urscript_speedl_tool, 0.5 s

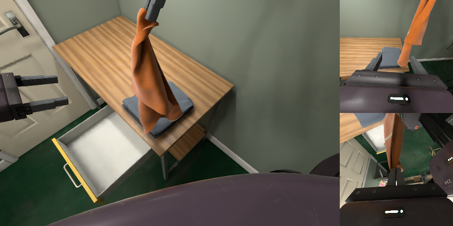R -36 164 330, -44 85 -28, 52 -2 -85, 3. L -289 329 280, 74 41 54, 59 0 -81, 80. Base. Head -14 57. Camera 1575, 0 84 54, 100 0 0

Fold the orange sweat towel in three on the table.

speedl(in_tool([0.000, 0.000, 0.000, 0.00, 0.00, 0.00]), a=5) # right
rq_move(249) # right
speedl(in_tool([0.000, 0.000, 0.000, 0.00, 0.00, 0.00]), a=5) # left
rq_move(70) # left
set_base([-0.014, 0.255, -0.355])
set_head([0.00, 0.00])
